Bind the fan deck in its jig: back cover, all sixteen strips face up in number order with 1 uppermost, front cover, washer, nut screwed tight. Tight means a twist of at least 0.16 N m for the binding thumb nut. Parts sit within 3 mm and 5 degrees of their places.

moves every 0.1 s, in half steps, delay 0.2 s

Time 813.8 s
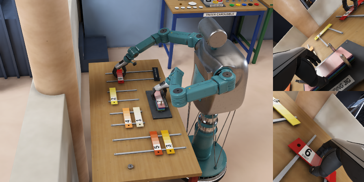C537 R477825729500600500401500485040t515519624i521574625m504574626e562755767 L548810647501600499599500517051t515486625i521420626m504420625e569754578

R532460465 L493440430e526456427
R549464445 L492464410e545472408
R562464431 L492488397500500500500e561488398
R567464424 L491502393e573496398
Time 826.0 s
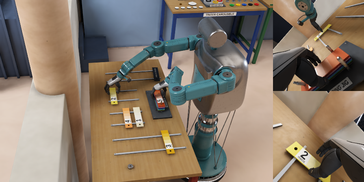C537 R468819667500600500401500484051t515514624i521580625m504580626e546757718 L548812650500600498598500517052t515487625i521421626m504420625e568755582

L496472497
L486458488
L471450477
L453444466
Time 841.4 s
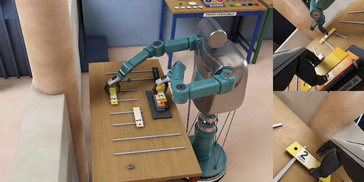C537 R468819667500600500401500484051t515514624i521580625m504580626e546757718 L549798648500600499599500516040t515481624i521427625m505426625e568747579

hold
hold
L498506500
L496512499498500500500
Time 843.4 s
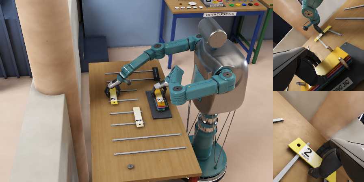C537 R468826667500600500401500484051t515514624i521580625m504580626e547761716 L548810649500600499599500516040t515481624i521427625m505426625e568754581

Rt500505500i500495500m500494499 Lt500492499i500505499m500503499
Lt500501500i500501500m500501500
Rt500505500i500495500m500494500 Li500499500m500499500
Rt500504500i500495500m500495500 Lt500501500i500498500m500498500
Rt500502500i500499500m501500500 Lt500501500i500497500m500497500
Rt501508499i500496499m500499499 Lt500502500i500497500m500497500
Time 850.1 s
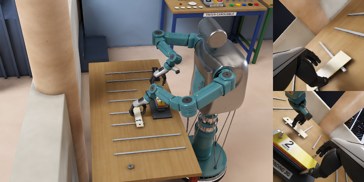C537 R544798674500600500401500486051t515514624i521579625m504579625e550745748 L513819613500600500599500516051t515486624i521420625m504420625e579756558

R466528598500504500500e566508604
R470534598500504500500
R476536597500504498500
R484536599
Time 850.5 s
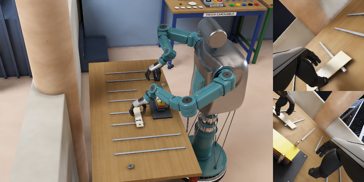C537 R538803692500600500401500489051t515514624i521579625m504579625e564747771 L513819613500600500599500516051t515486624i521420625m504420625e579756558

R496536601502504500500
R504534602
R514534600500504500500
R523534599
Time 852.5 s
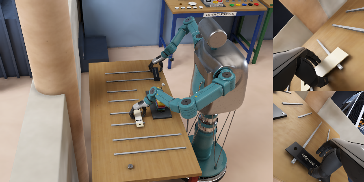C537 R548819740500600500400500495051t515514624i521579625m504579625e613744796 L513825614500600500599500516051t515486624i521420625m504420625e579759559

Lt500494500i500505500m500505500
Li500505500m500505500
Lt500495500i500505500m500505500
Lt501500500i500501500m500501500
Lt501494499i499504499m500502499
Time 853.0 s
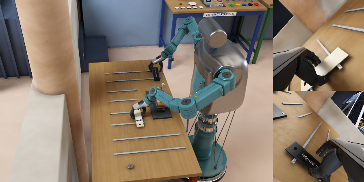C537 R548819740500600500400500495051t515514624i521579625m504579625e613744796 L513825614500600500599500516042t515482625i521425626m504425626e579759559

Lt501487498i499507499m500503499
Lt501483497i499509499m500505499
Li500509498
Lt501484497i500511498m500507499
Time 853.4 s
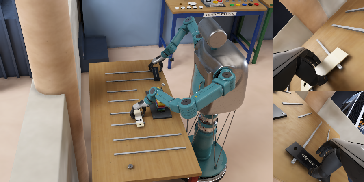C537 R548819740500600500400500495051t515514624i521579625m504579625e613744796 L513825614500600500599500516040t515480624i521425625m504425625e579759559

L500498500m500507498
L500484500
L504466503
L516452515e496470497
L531442531
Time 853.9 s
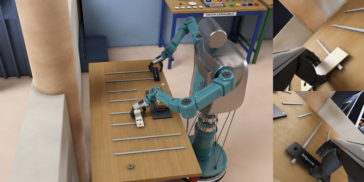C537 R548819740500600500400500495051t515514624i521579625m504579625e613744796 L513822614500600500599500516040t515481624i521426625m504426625e579758559

L545434548
L556430558
L559426560
L563430563e477462529
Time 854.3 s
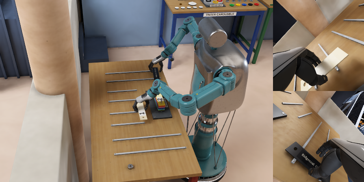C537 R548819740500600500400500495051t515514624i521579625m504579625e613744796 L520810621499600500599501516040t515481624i521426625m504426625e577751560

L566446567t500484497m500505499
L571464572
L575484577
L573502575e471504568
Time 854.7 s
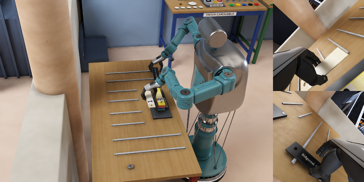C537 R548819740500600500400500495051t515514624i521579625m504579625e613744796 L534798635499600500599501516040t515481624i521426625m504426625e572746568

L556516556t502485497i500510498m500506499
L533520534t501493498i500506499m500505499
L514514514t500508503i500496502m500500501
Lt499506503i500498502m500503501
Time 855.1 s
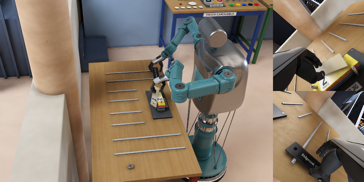C537 R548819740500600500400500495051t515514624i521579625m504579625e613744796 L547798648499600500599501516015t516464621i521437623m504432624e568748580

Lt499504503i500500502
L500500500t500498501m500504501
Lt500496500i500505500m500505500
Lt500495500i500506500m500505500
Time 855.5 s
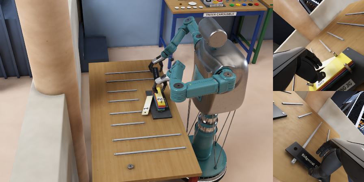C537 R548819740500600500400500495051t515514624i521579625m504579625e613744796 L549799650500600500599500516019t515469624i521436626m504435625e567748580

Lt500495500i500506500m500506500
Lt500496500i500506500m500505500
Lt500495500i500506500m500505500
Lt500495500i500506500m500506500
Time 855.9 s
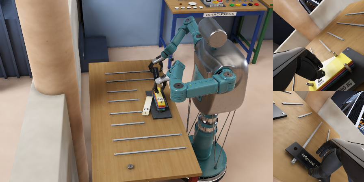C537 R548819740500600500400500495051t515514624i521579625m504579625e613744796 L549799650500600500599500516006t515463625i521444626m504442626e567748580

L494500497500502500500t500506500i500493500m500495500
L480502489500508498500t500513500i500489499m500488500
L461504476501516494500t500518500i500483500m500483500
L441506462501524492500t500519500i500484500m500483500
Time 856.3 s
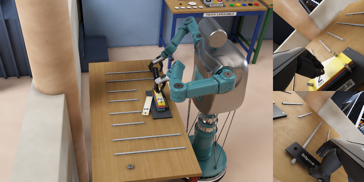C537 R548819740500600500400500495051t515514624i521579625m504579625e613744796 L547799649500600500599500513010t515466625i521442626m504440625e568748579

L432510459502528490500t500514500i500484500m500486500
L433516463500528490500
L444520471499524492500
L459518477501520494500e509498483
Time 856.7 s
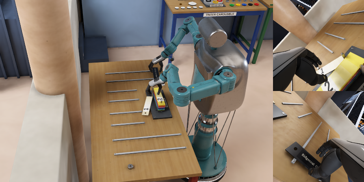C537 R548819740500600500400500495051t515514624i521579625m504579625e613744796 L534802641507600499600493495048t515484625i521422626m504421626e572748568

L474512484501514496500
L487504492t500501500
hold
hold
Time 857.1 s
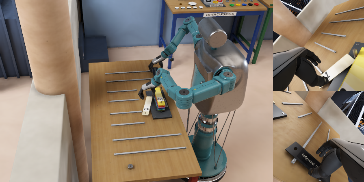C537 R548819740500600500400500495051t515514624i521579625m504579625e613744796 L528804637511599498598489484050t515486625i521421626m504420626e574748565

hold
L501512508500502498500
L499526518501504496500
L498542526501504492500
L498552528501504492500
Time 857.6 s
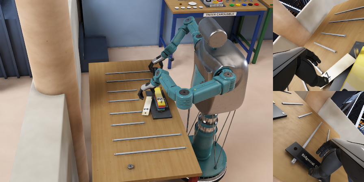C537 R548819740500600500400500495051t515514624i521579625m504579625e613744796 L528807639512599499598488483051t515486625i521421626m504420626e573749567

L502556523501504494500
L506554511
L506544501
L506534499
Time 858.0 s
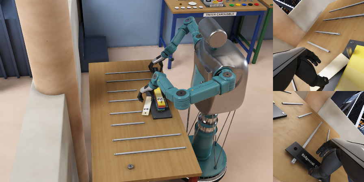C537 R548819740500600500400500495051t515514624i521579625m504579625e613744796 L528818644516599499597484480051t515486625i521421626m504420626e572756572

L504524501
L504520501
hold
L500504500
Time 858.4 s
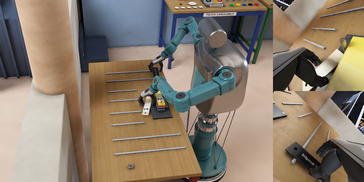C537 R548819740500600500400500495051t515514624i521579625m504579625e613744796 L529824644516599499597484481051t515486625i521421626m504420626e572760572

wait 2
Lt500497500i500502500m500502500
Lt500495499i500503499
Lt500491499i500506499m500503499
L504500499500498500500t500488498i500507499m500504499
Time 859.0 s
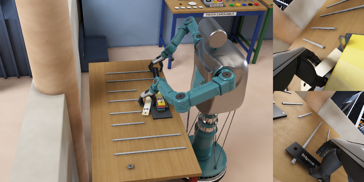C537 R548819740500600500400500495051t515514624i521579625m504579625e613744796 L529824644516599499597484481049t515486625i521422625m504422626e572760572

L509502497498496500500t500501500i500499500m499500500
L509502497498496500500i500497501m500499501e500494500
L511502498500496498500
Lt500503501
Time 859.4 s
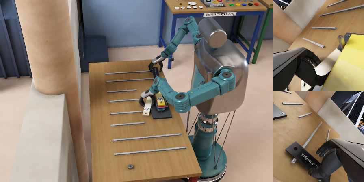C537 R548819740500600500400500495051t515514624i521579625m504579625e613744796 L531824643517599498597483483046t515483624i521422625m504422626e572759572

hold
Lt500500501m500500499
Lt500499500i500501500
Lt500496500i500504500m500504500
Lt500494499i500506499
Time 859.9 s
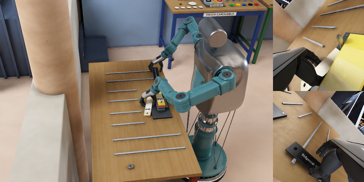C537 R548819740500600500400500495051t515514624i521579625m504579625e613744796 L531824643517598499597483484048t515485625i521422626m504422625e573759571

Li500506499m500505500
Li500503500m500505500
Lt500499500i501500500m500501500
Lt500493499i500504499m500501499
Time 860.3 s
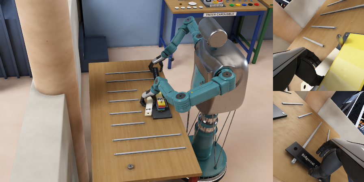C537 R548819740500600500400500495051t515514624i521579625m504579625e613744796 L531824643518598499597482484042t515484624i521426625m504427626e573759571

Lt501486498i500508499m500503499
Lt501482497i499510498m500505498
hold
Lt501483497i499510498m500506499
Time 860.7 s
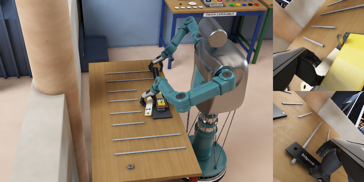C537 R548819740500600500400500495051t515514624i521579625m504579625e613744796 L531824643518598499597483484041t515483624i521427625m504427625e573759571

L500500500i500510498
L496488497
L491476494
L489462494
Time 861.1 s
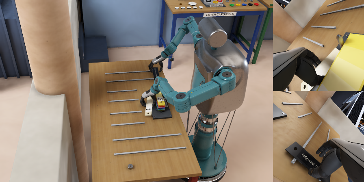C537 R548819740500600500400500495051t515514624i521579625m504579625e613744796 L531824643518598499597482484040t515482624i521427625m504427625e573759571

L489454494500498502500
L492436499499494504500
L496420501497490504500e492454501
L501410504497488506500e491446505
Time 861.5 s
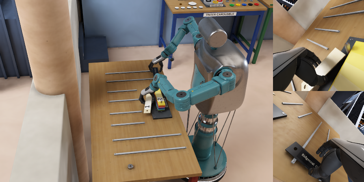C537 R548819740500600500400500495051t515514624i521579625m504579625e613744796 L529811642516599499598484487040t515482624i521427625m504427626e572754570

L511414508497486506500e493450507
L536440518497480508500e491466517
L560470528494474511500e484482534
L575490536494472513500e480492547
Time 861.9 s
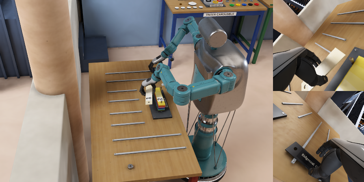C537 R548819740500600500400500495051t515514624i521579625m504579625e613744796 L532797644512599499599488497040t515482624i521427625m504427626e570744572

L577502537494474511500e481500558
L558512528497482508500
L534518516497488504500
L513514506
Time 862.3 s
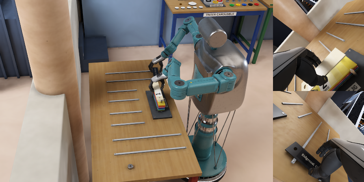C537 R548819740500600500400500495051t515514624i521579625m504579625e613744796 L547797651503600497599498516040t515482624i521427625m504427626e567744582

L504506503
hold
hold
L498502500498504502500
L498504500495506505500
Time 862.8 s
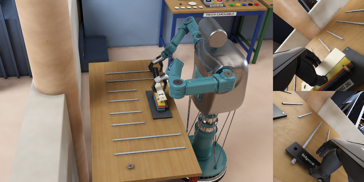C537 R548819740500600500400500495051t515514624i521579625m504579625e613744796 L548799651503600496598498517040t515482624i521427625m504427626e566745584

L498506500495506505500
L498510500497506504500
L498516500498504502500
L500520500
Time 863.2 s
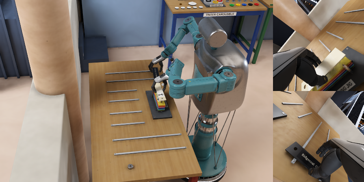C537 R548819740500600500400500495051t515514624i521579625m504579625e613744796 L548800651500600493599501513040t515482624i521427625m504427626e566745585

L500520502
L500518500
L500510500
hold
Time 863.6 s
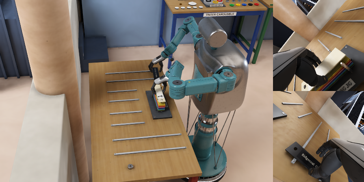C537 R548819740500600500400500495051t515514624i521579625m504579625e613744796 L547804651500600493599501512040t515482624i521427625m504427626e566748585

hold
R500514500 L500508500
R502528498 L500514500
R502532498 L500518500
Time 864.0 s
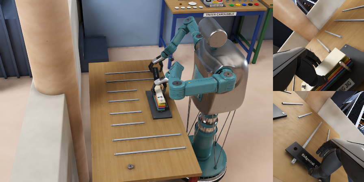C537 R548819740500600500400500495051t515514624i521579625m504579625e613744796 L547804651499600493599501512040t515482624i521427625m504427626e566748585

R500528498 L500516502
R500516500 L500510500
hold
L500500500
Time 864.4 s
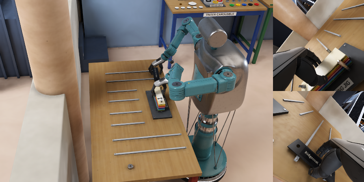C537 R548826740500600500400500495051t515514624i521579625m504579625e610745796 L547808651500600492599501513040t515482624i521427625m504427626e566750586

hold
Rt500503500i500497500m500497500 Lt501487498i499508499m500504499
Rt500505500i500495500m500495500 Lt500496500i500503500m500501500
Rt500505500m500495500 Lt500501500i500499500m500499500
Rt500505500i500495500m500495500 Lt500501500i500499500m500499500
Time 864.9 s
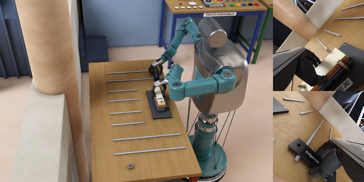C537 R548826740500600500400500495046t515516625i521577625m504577625e610745796 L547808651500600493599501513041t515483624i521427625m504427626e566750585

Rt500499500i500495500m500499500 Lt500501500i500498500m500498500
Rt500503500i500499500 Lt500502500i500498500m500497500
Rt501510498i500496499m500498499 Lt500504500i500496500m500496500
Rt501517497i499493499m500495499 Li500496500m500496500
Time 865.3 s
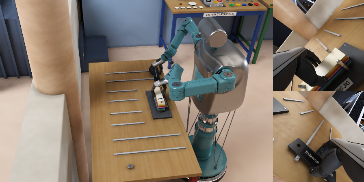C537 R548825740500600500400500495043t515517625i521574625m504575625e610745796 L547808651500600493599501512046t515485625i521424626m504424626e566750586

Rt501516497i499491498 Lt500501500m500497500
Rt501516497i499489498m500493498 Lt500499500
Ri500489498 L500498500i500499500
L500484498
R500498500 L499466494e499474494
